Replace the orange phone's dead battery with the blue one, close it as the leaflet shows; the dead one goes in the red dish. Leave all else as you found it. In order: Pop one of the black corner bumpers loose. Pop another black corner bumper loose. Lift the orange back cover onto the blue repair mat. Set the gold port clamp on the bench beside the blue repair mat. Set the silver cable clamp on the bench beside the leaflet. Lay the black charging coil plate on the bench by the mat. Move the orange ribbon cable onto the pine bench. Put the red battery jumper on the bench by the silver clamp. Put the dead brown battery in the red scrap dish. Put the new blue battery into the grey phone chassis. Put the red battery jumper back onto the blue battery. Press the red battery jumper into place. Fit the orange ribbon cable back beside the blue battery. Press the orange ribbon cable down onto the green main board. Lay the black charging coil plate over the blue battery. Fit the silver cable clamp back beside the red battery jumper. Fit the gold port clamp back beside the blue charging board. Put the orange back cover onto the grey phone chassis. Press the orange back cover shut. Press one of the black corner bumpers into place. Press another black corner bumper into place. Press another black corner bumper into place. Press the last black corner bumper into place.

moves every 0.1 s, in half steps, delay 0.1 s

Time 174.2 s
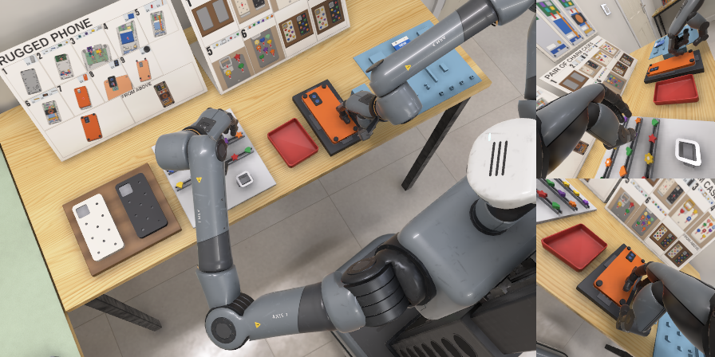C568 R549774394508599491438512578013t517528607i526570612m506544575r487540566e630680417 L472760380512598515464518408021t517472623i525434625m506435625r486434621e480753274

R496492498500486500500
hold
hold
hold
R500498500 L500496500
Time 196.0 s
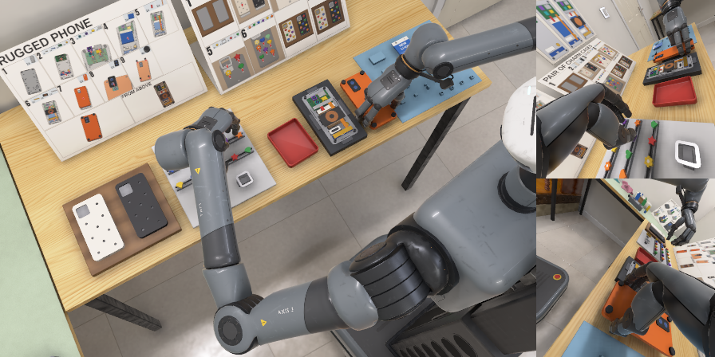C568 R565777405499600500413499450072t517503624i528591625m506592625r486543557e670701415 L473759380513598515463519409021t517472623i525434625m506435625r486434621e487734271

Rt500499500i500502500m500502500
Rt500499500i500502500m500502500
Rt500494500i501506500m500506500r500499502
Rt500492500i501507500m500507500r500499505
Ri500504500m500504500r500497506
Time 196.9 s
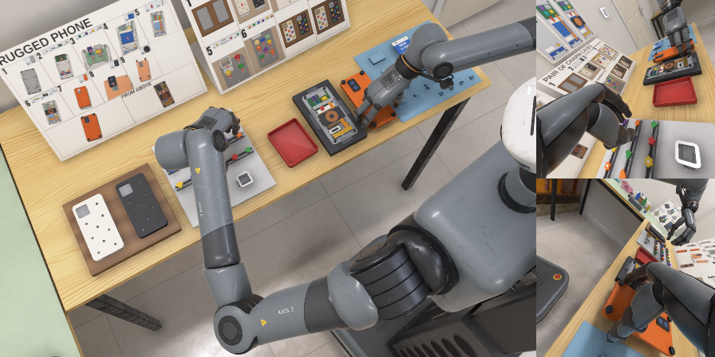C568 R565777405499600500413499450089t516494624i528599625m506599625r487540566e670701415 L474759380513598515463519409021t517472623i525434625m506435625r486434621e487734271

hold
R500498500
R500488500m500499500
R500476500
R500462500
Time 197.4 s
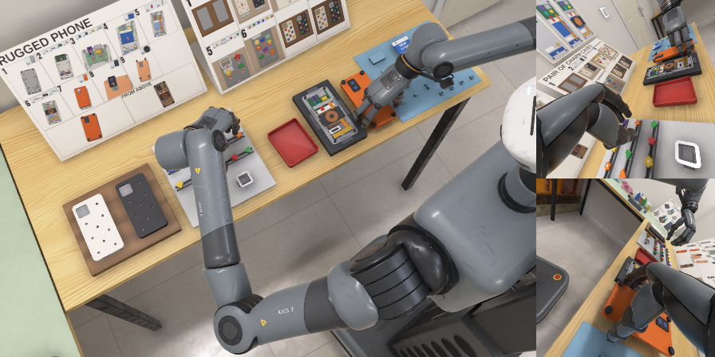C568 R565776405499600500413499450089t516494624i528599625m506600624r487540566e670701415 L473759380513598515463519409021t517472623i525434625m506435625r486434621e487734271

R502454499
R502468499
hold
hold
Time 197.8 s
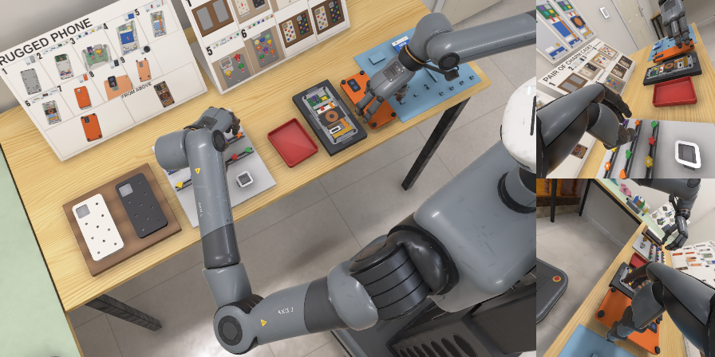C568 R565768405499600500413499450089t516494624i528599625m506599624r487540566e671696414 L473759380513598515463519409021t517472623i525434625m506435625r486434621e487734271

hold
Rm500499500
Rt500498500i500502500m500488500
Rt500496499i500504499m500460485
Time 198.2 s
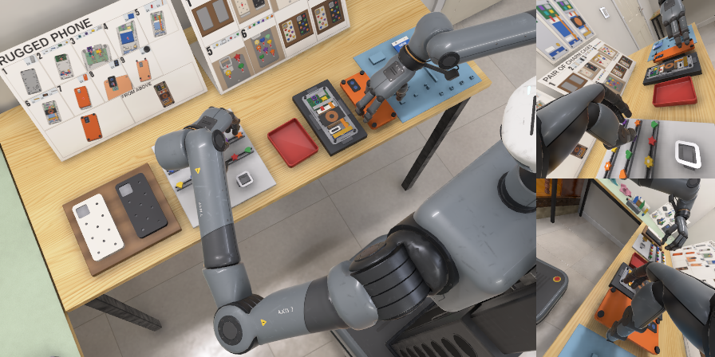C568 R565768405499600500413499450088t516494624i528599625m506598624r487540566e671696414 L473759380513598515463519409021t517472623i525434625m506435625r486434621e487734271

Rt501494498i501505499m500449462
Rm500463456
Rm500485472
hold
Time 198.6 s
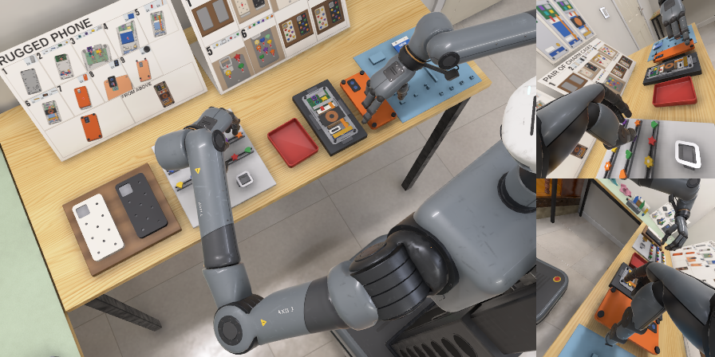C568 R565768405499600500413499450071t517488622i529605624m506545584r487540566e671696414 L473759380513598515463519409021t517472623i525434625m506435625r486434621e487734271

Rt500499500m500499494
hold
R497500499500504500500t499511502i499493501
R493502497500516500500t500516501i499487501
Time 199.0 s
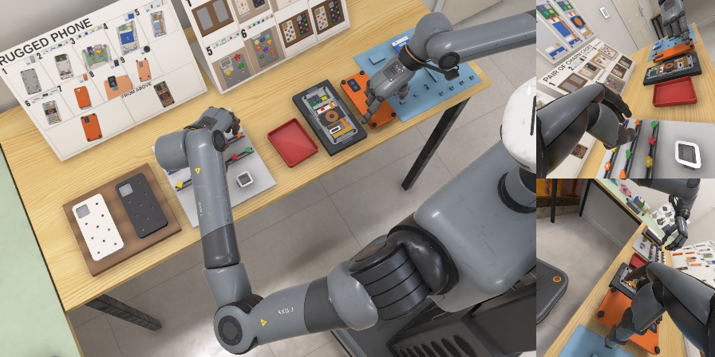C568 R565768405499600500413499451071t517487622i529605624m506544575r487540566e671696414 L473759380513598515463519409021t517472623i525434625m506435625r486434621e487734271

R488502493500530500500t500517497i499486499
R486502493500536500500t500513491i499488493
R485502491498536501500t500513485i499488486
R486504493498536501500t500511488i499488486
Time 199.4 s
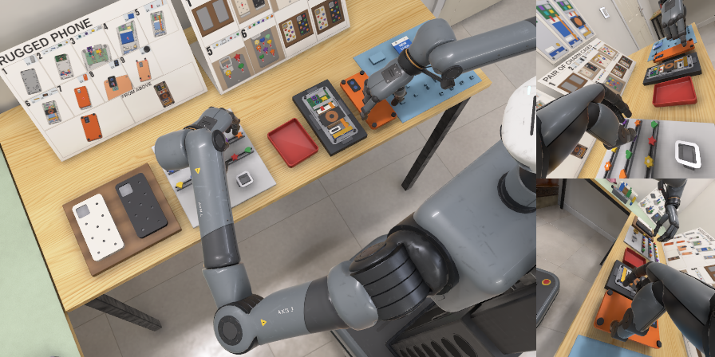C568 R563769404500600500404500471039t517509617i527585620m506544575r487540566e672699413 L474759380513598515463519409021t517472623i525434625m506435625r486434621e487734271

R486502493501536502500t500510493i499489491
R485502491501536502500t500510498i499489497
R485502491500536500500t500512500i499489500
R486502493500536500500t500509500i499490500
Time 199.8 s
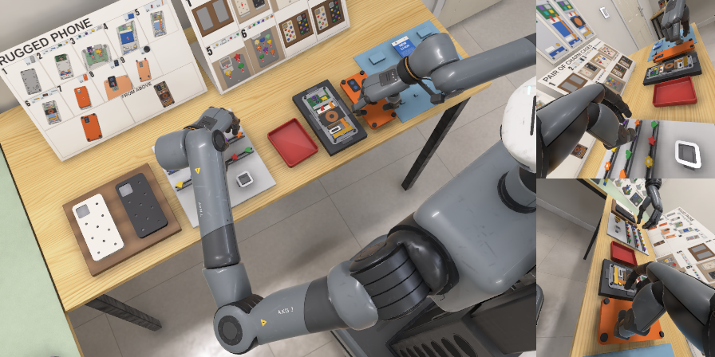C568 R559769402499600499400499498018t517522608i526570609m506544575r487540566e672707412 L474759380513598515463519409021t517472623i525434625m506435625r486434621e487734271

R486504493501536502500t500506500i499495500
R485504491501536502500t500496499i500499499
R485502491500534500500t501496499i500496499m500500498r500500499e481548493
R486502493500534500500t500499500i500499500m500501500r500500501e477546494
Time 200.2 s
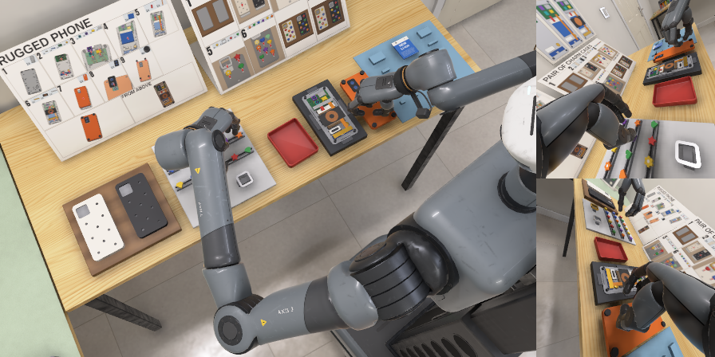C568 R556770401499600499402499522008t517529608i525563609m506544575r487540566e670716410 L473759380513598515463519409021t517472623i525434625m506435625r486434621e487734271

R486504493501536502500t500503500m500500501e475550490
R486504490501536502500t500504500m500500501r500500501
R486502490500536500500t500501499i500498499r500500499
R486502490500536500500t501503498i500495498m500500497r500500497
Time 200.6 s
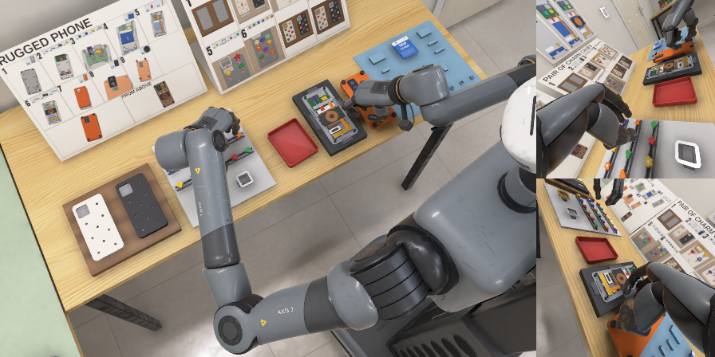C568 R553771399498600500414498550008t517529607i525562609m506544575r487540567e663729408 L474759380513598515463519409021t517472623i525434625m506435625r486434621e487734271

R486502493503536501500t499500500i500499500m500500499r500500499
R486504493502536499500t500503500i500498500m500500499r500500499
R485502491500534500500t499500501i500503501m500500502r500500502
R485502491500534500500t500500501i500503501
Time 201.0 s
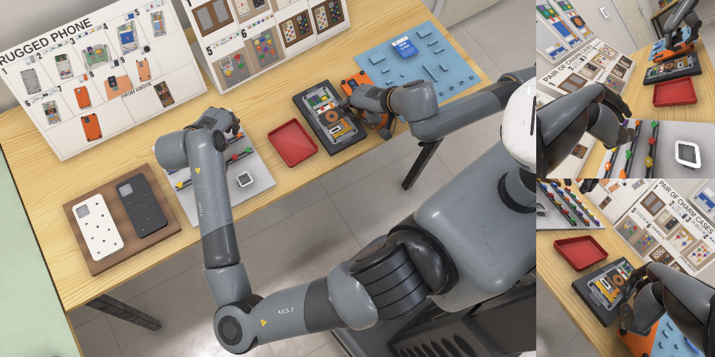C568 R550771397498600501431498572004t517531607i525559608m506544574r487540565e653739404 L473759380513598515463519409021t517472623i525434625m506435625r486434621e487734271

R485502491502536499500m500500501
R485504491502536499500
R485504491502536499500
R485504491500536500500e447524482
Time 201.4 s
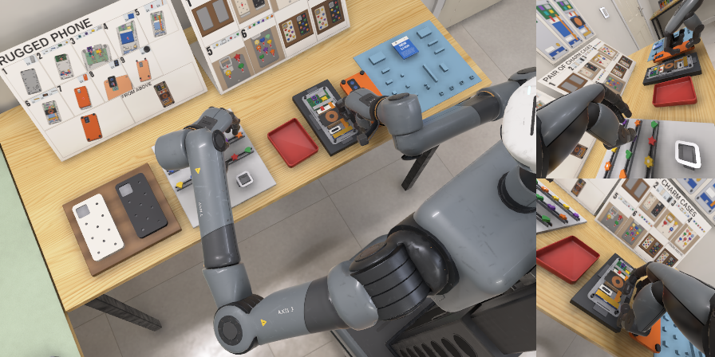C568 R546772395498600502453498588006t517530608i525562609m506544575r487540567e641747400 L473759380513598515463519409021t517472623i525434625m506435625r486434621e487734271

R485504491500534500500
R487506492502530499500
R490510492502526499500
R492520496
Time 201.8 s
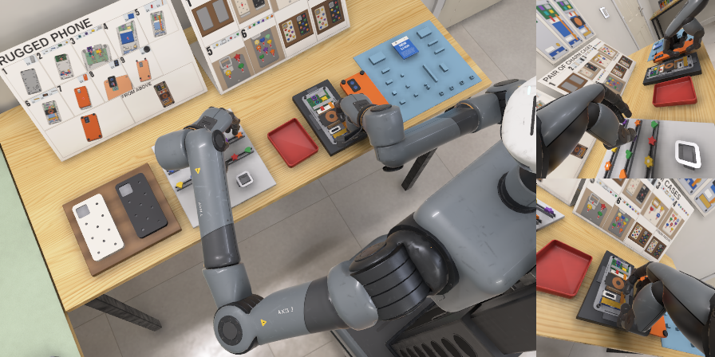C568 R543773393499600502476497597006t517530608i525562609m506544575r487540567e631751395 L473759380513598515463519409021t517472623i525434625m506435625r486434621e487734271

R497528499500504500500
R501520502
hold
hold
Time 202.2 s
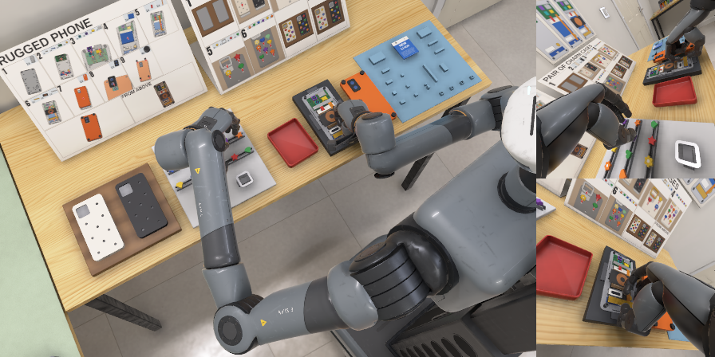C568 R542777393499600503480497598006t517530608i525562609m506544575r487540567e632752394 L474759380513598515463519409021t517472623i525434625m506435625r486434621e487734271

R501500497
R501504497
R502508499501502502500
R502512499
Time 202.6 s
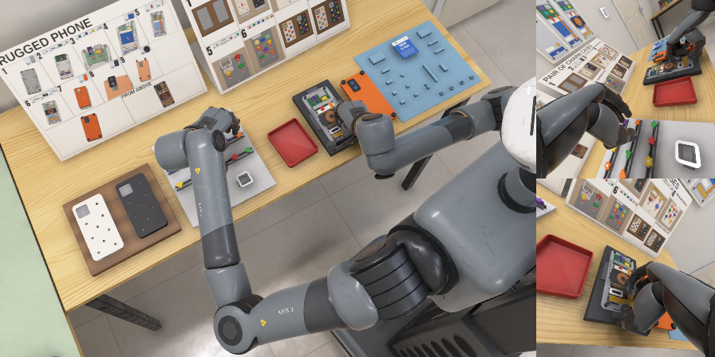C568 R542778393499600503480497598006t517530608i525562609m506544575r487540567e632752394 L473759380513598515463519409021t517472623i525434625m506435625r486434621e487734271

R501512497
hold
R500502500
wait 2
Rt500506500i500496501
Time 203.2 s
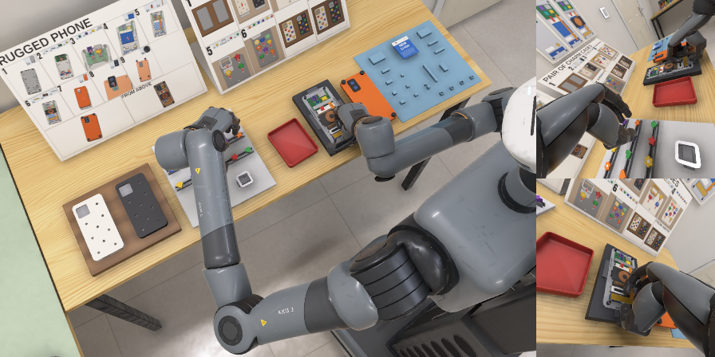C568 R543780393498600503481497598006t517530608i525562609m506544575r487540567e632753393 L473759380513598515463519409021t517472623i525434625m506435625r486434621e487734271

hold
Ri499495500
Rt500503500i499495500
Rt500497500i499495500
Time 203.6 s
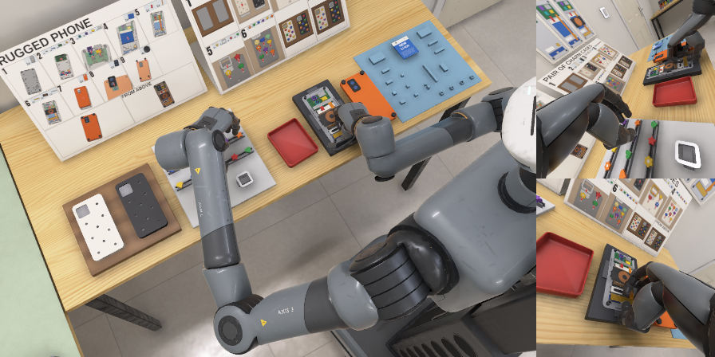C568 R543779393498600503481496598000t517535608i525557609m506544575r487540567e632753393 L474759380513598515463519409021t517472623i525434625m506435625r486434621e487734271

Rt500499499i500499500
Rt501502498i500497498m500500498r500500498
Rm500500497r500500497
Rt501504498i500496498m500500497r500500497
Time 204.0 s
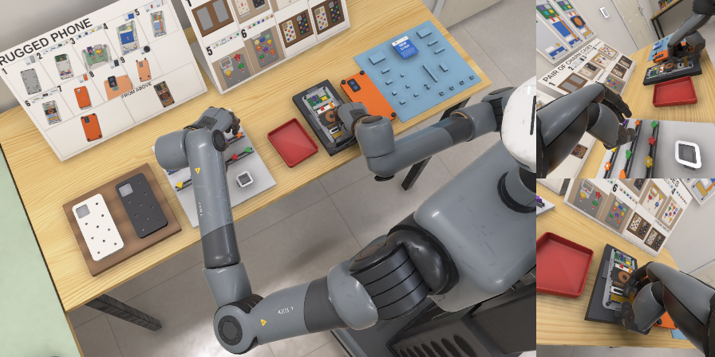C568 R543780393498600503481497598000t517535607i525556608m506544573r487540565e632753393 L473759380513598515463519409021t517472623i525434625m506435625r486434621e487734271

Rm500500497r500500497
Rm500500497
Rr500501498
hold
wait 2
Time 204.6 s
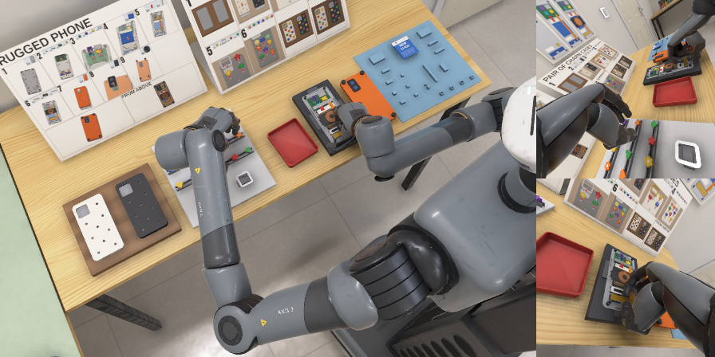C568 R543780393498600503481497598000t517535607i525556608m506544569r487541562e632753393 L473759380513598515463519409021t517472623i525434625m506435625r486434621e487734271

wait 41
R502502499493500497500
R500502500482500495500
R500502500475500495500e501500497
R500502500472498494500i500497500
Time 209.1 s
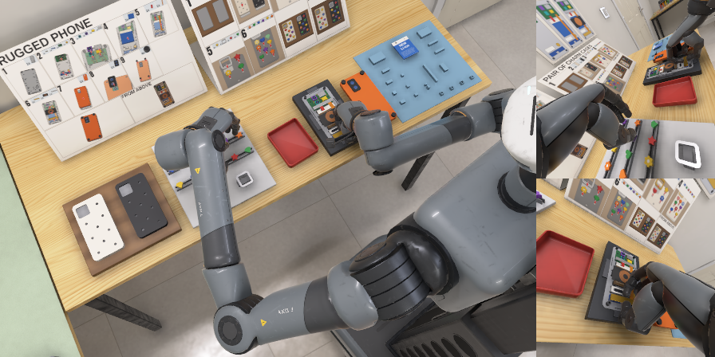C568 R543780393501600495481505598000t517535607i525556608m506544569r487541562e632753393 L473759380513598515463519409021t517472623i525434625m506435625r486434621e487734271

R502502499478498495500i500497499
R502504499489500498500
hold
R501506497497500499500
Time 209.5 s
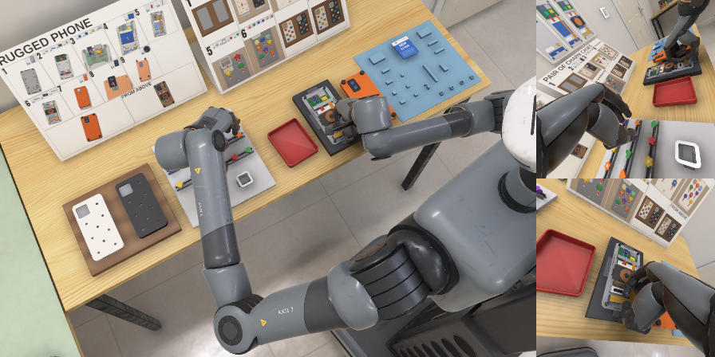C568 R543779393503598483481517597000t517536607i525555607m506544569r487541562e632753392 L473759380513598515463519409021t517472623i525434625m506435625r486434621e487734271

hold
hold
R502506496510500501500t500502500i500499500
R501506494523500502500t500501500i500501500
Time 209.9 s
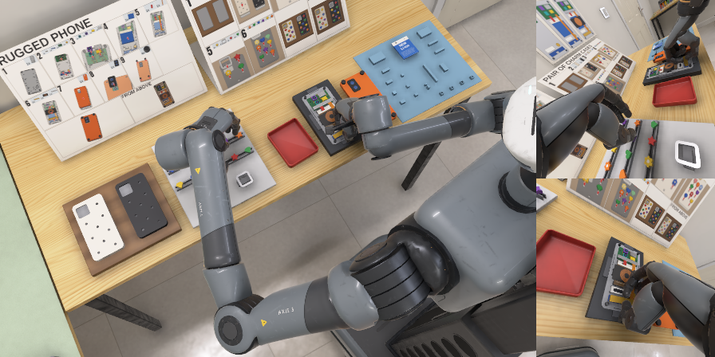C568 R543779393502599486481515597000t517536607i525555607m506544569r487541562e632753393 L474759380513598515463519409021t517472623i525434625m506435625r486434621e487734271

R501504494527500504500t500499500
R502504496525500505500t500497500i500502500
R501502497517500503500t500496500i500502500
R500502500506498501500t500496500i500503500
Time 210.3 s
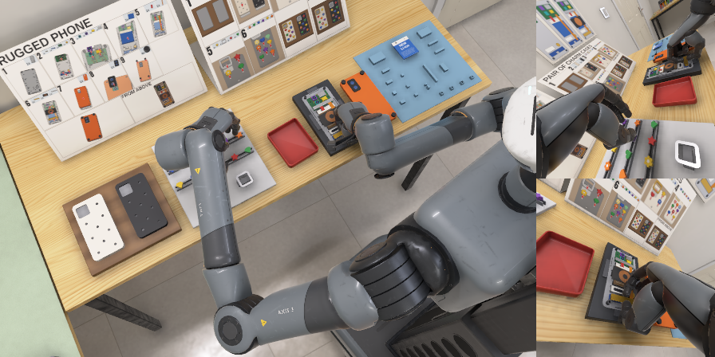C568 R543780392499600502481498598000t517534607i525557607m506544569r487541562e632753393 L473759380513598515463519409021t517472623i525434625m506435625r486434621e487734271

R500500500500490500500i500503500
R501498502497482499500i500503500m500500501r500500501
R501496502494478499500i500502501m500500502r500500502
R499496503494478499500t500499501m500500504r500499503e516486521
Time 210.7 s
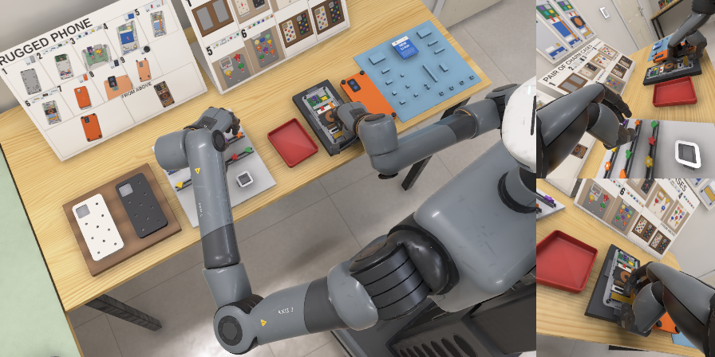C568 R543779393499600501469499595005t517531607i525561608m506544570r487541563e635751396 L473759380513598515463519409021t517472623i525434625m506435625r486434621e487734271

Ri500501501m500500504r500499503
R500500500500496500500r500500503
Rr500500502
Rm500500501
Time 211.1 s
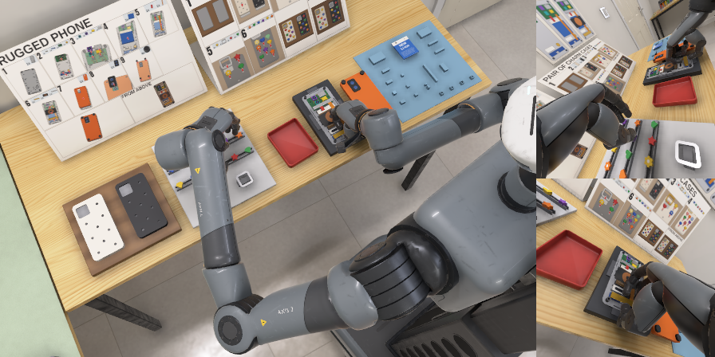C568 R543779393500600500464500593006t517530608i525562608m506544574r487540566e637750398 L473759380513598515463519409021t517472623i525434625m506435625r486434621e487734271

Rt500503500i500498500
Rt500505500i499496500
Ri499496500
Rt500503500i499495500
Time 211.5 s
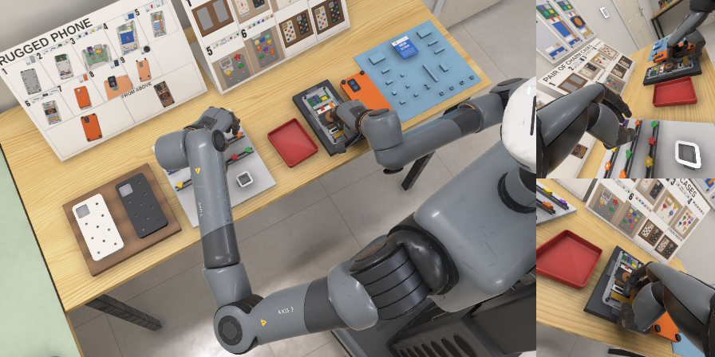C568 R543779393500600500464500593001t517534608i525559609m506544575r487540567e637750398 L473759380513598515463519409021t517472623i525434625m506435625r486434621e487734271

Rt500503500i499495500
Rt500503500i500501500
Rt500500499i500499499
Rt501502498i500497498m500500498r500500498
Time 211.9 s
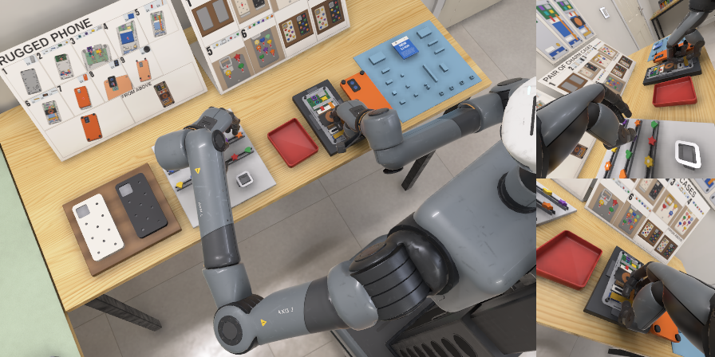C568 R543779393500600500464500593000t517536608i525557609m506544575r487540567e637750398 L473759380513598515463519409021t517472623i525434625m506435625r486434621e487734271

Ri500496498m500500497r500500497
Rt501502499i500496498m500500497
Rm500500497r500500497
Rm500500497r500500497
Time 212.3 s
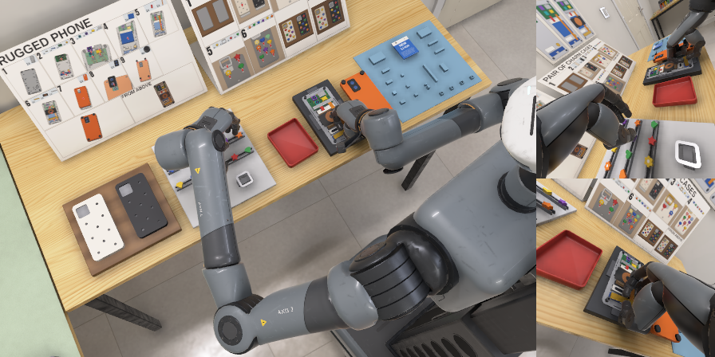C568 R543779393500600500464500593000t517536607i525556608m506544572r487540564e637750398 L473759380513598515463519409021t517472623i525434625m506435625r486434621e487734271

Rm500500497r500500497
Rm500500497r500501498
hold
hold
R500498500
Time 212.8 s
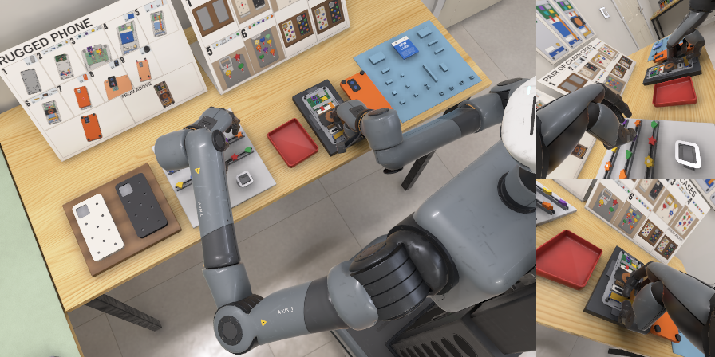C568 R543779393500600500464500593000t517536607i525556608m506544567r487541560e637750398 L473759380513598515463519409021t517472623i525434625m506435625r486434621e487734271

R500494500
R500492500
R500492500
R500494500
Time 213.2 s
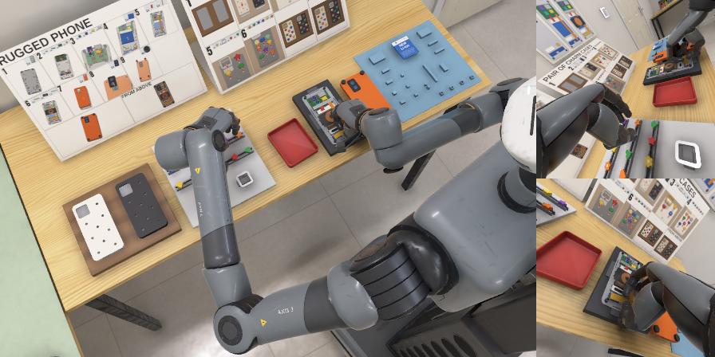C568 R543778393500600500464500593000t517536607i525556608m506544567r487541560e636750398 L473759380513598515463519409021t517472623i525434625m506435625r486434621e487734271

hold
hold
R500486500504500502500
R498474504507500503500
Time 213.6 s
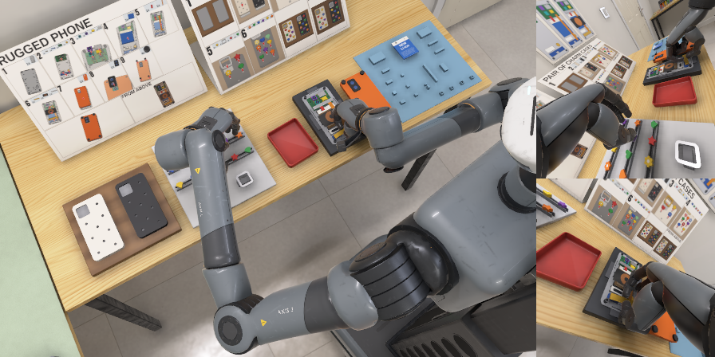C568 R543777393499600500464500593000t517536607i525556608m506544567r487541560e636750398 L473759380513598515463519409021t517472623i525434625m506435625r486434621e487734271

R490476525506498501500
R482486553503496501500
R474494574501494502500t501504498i500497499m500500499r500501499e503474529
R471498586500492500500e502470532
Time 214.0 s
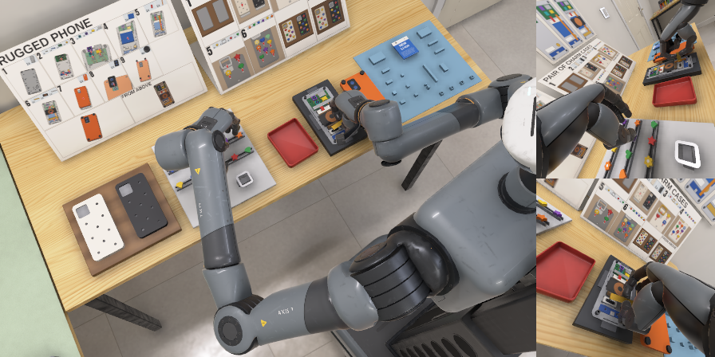C568 R540773401498600503462496592000t517536607i525555608m506544567r487541560e635746402 L473759380513598515463519409021t517472623i525434625m506435625r486434621e487734271

R468500590500490500500e497472528
R468500590501490502500e495474525
R468498590501492502500e492474524
R468498590500492500500e487474523
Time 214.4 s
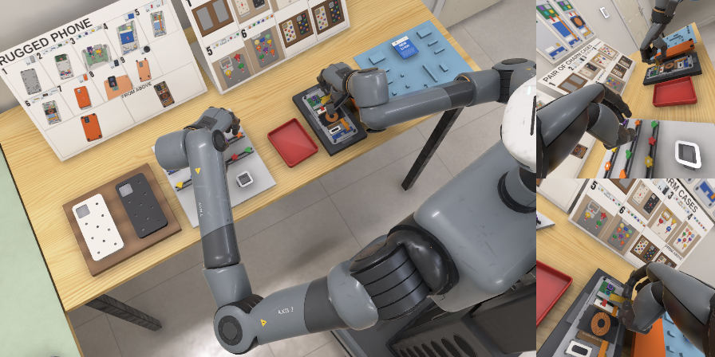C568 R533773420498600503456496590000t517536607i525555608m506544566r487542559e634740408 L473759380513598515463519409021t517472623i525434625m506435625r486434621e487734271

R468500590500492500500e483476521
R467502589501492502500e482478519
R472506578501492502500e481480515
R478512562501494502500
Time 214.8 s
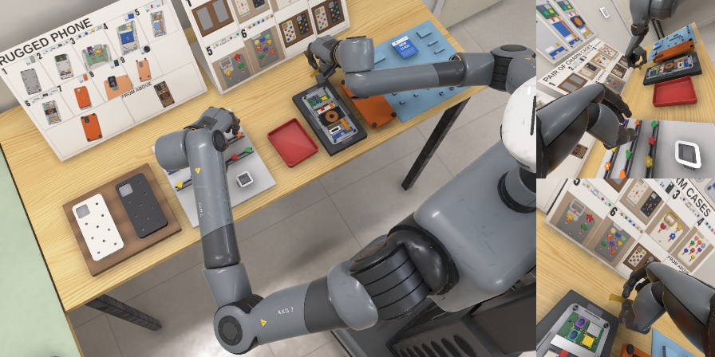C568 R527773438498600503451497587000t517536607i525555608m506544566r487542559e630736411 L473759380513598515463519409021t517472623i525434625m506435625r486434621e487734271

R489522534
R497532509
R500538500
R500536500
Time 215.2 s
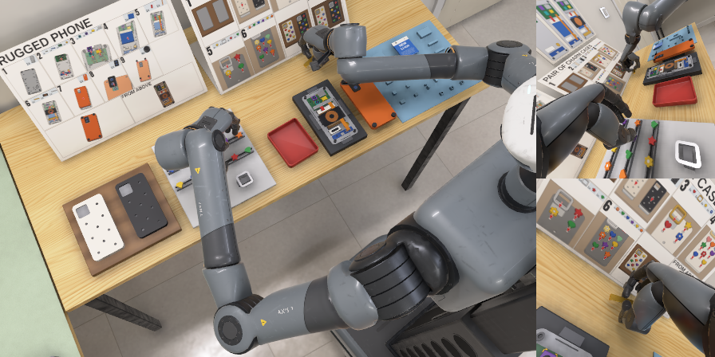C568 R524779446498600503449496586000t517536607i525555608m506544566r487542559e628736411 L473759380513598515463519409021t517472623i525434625m506435625r486434621e487734271

R500530500
R500522500
R502516499
R501510497
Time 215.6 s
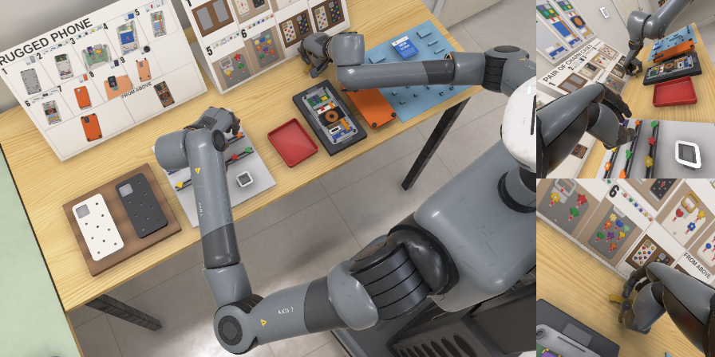C568 R524785446498600503449496586000t517536607i525555608m506544566r487542559e628737410 L473759380513598515463519409021t517472623i525434625m506435625r486434621e487734271

hold
R500504500
R500504500
hold
